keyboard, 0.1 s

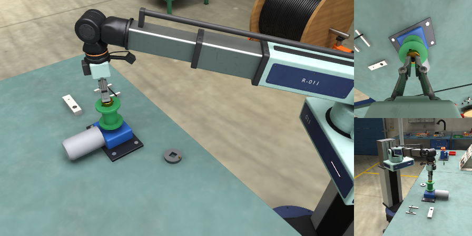R -226 571 760, 0 100 0, 28 0 -96, 9. Base. Camera 755, 0 66 75, 100 0 0

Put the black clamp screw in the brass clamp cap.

> s1 e11 x8
